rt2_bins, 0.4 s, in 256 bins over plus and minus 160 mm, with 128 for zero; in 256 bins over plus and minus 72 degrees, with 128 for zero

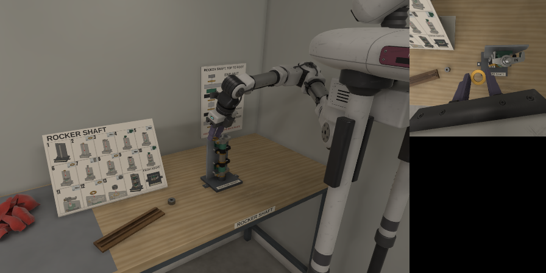R 606 245 245, 37 11 -92, 31 -95 1, 32. Base. Camera -278 735 654, 83 -42 -38, -45 -89 1

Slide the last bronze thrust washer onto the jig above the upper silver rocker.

0 141 81 129 132 123 110 194 128 128 128
